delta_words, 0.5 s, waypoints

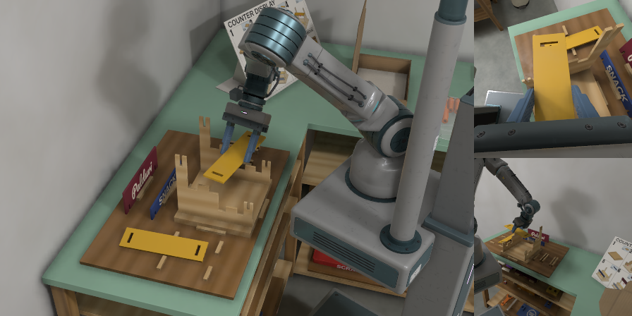R 3 968 1289, -29 82 -50, -87 0 50, 57. Base. Camera 1170, 0 61 80, 100 -1 0

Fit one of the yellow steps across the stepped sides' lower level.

R right 14 down 69 away 20 ccw 13 close 10 B500500500
